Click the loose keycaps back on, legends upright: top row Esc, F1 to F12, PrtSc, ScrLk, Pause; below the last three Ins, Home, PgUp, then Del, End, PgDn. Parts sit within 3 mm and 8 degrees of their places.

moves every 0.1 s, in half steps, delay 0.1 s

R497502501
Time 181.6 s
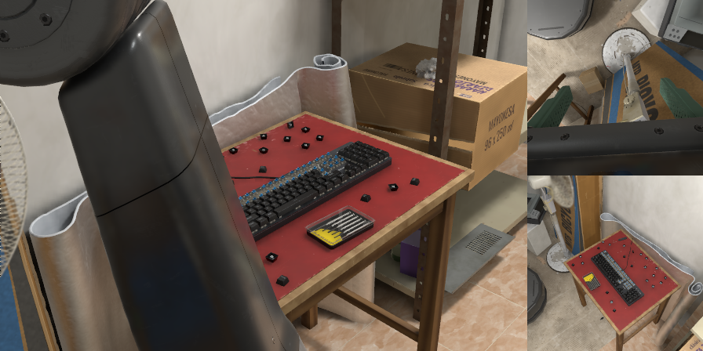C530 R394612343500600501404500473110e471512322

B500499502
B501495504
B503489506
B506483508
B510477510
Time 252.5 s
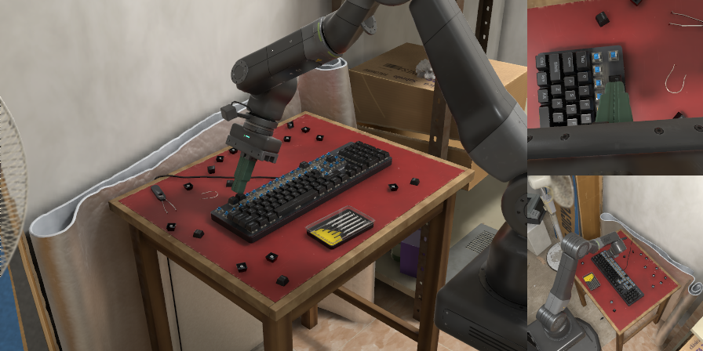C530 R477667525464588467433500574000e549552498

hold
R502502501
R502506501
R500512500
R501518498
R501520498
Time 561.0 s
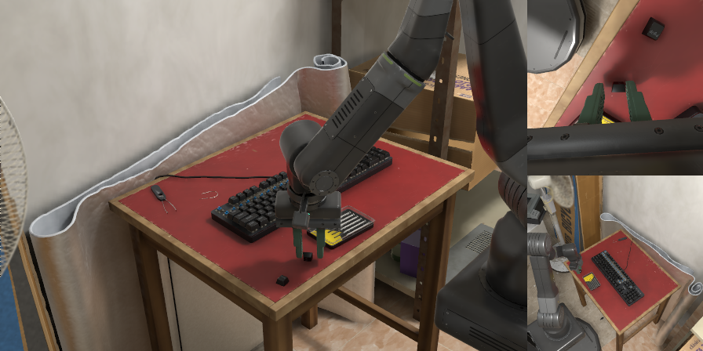C530 R511675479504597525401501510027e558541457

R500506500563500496500
R499506502546500499500
R501506503527502499500
hold
R502500501502500501500
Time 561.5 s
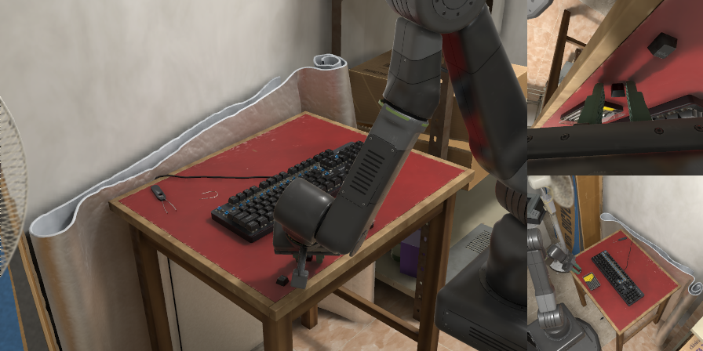C530 R511676479506581558401500511027e549548446

hold
hold
R498500506500508500500
R496500509500514500500
R499500509500512500500
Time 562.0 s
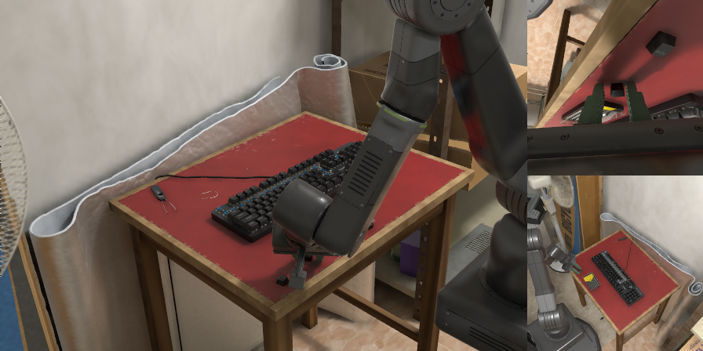C530 R510676480508581558401499514027e549548446

hold
R502498501
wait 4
R501500503
hold
hold
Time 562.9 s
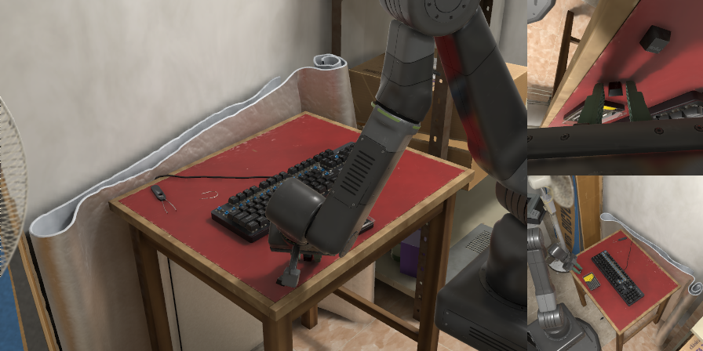C530 R510676481510581557402499518027e548548447

hold
R502498501500500500489
hold
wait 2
R503496499494500501500
R503490499486500503500
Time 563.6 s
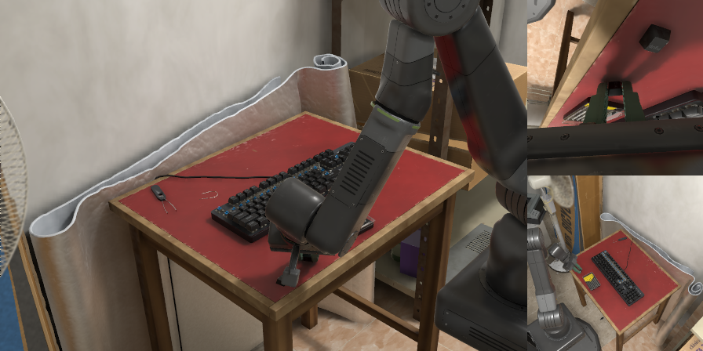C530 R510676481510582556402500518018e548548447

R506488502471500504500
R509490501450500507500
R509492501435500512500
R509494501431500514500
R507496500432500512500
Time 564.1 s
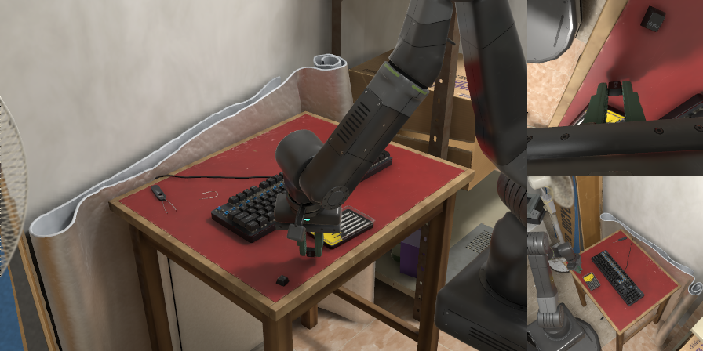C530 R512674481503599513402500518018e561539461

R507498500432500512500
R508500498431500514500
R508500498429500513500
R508502498432498512500
R508504498433498513500
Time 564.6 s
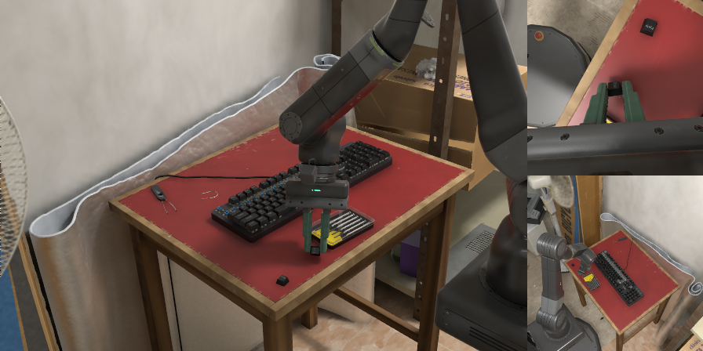C530 R514674481492588452402501518018e558542481

R506506499447500511500
R503508499470500506500
R504508498486498503500
hold
hold
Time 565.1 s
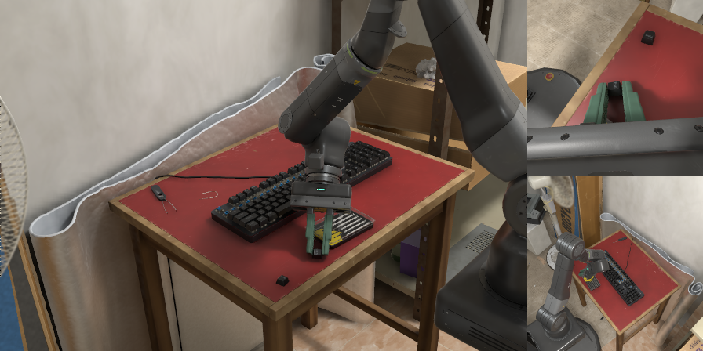C530 R515676481488571431402500517018e551549494

hold
hold
hold
R502500497
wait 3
R503498499500500500509
hold
hold
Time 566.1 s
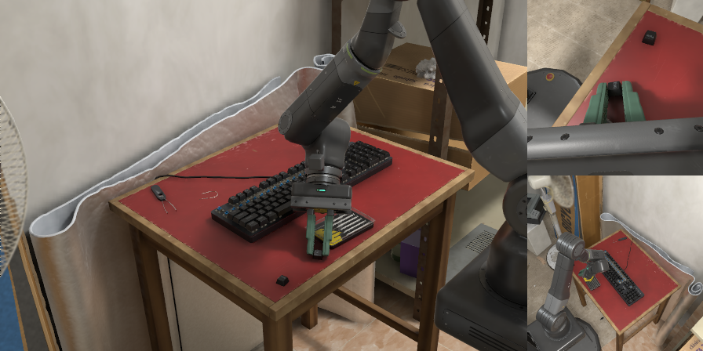C530 R515676481488571431402500517018e551549493

hold
hold
hold
hold
hold
R503488499500496500500
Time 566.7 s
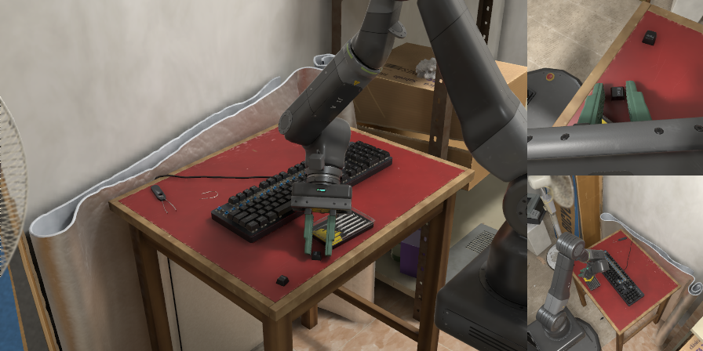C530 R515676481488571431402500517027e551549493

R503478499503486499500
R503476499507466500500
R503482499509446501500
R503490499511434502500
R503496499512430503500
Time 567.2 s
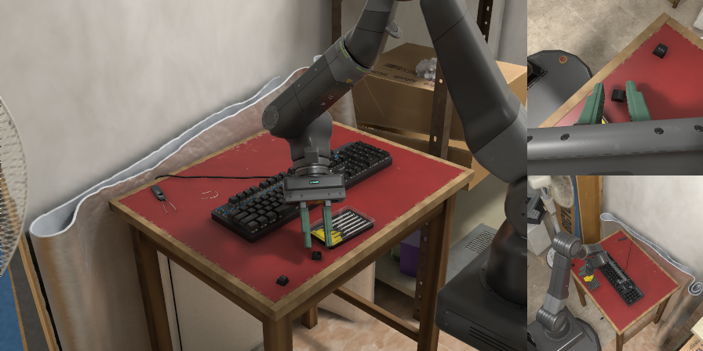C530 R516672481512575435402500481027e549549488

R506498499512430503500
R506500499511430505500
R506500499512430508500
R504500501511430509500
R506502502508430510500
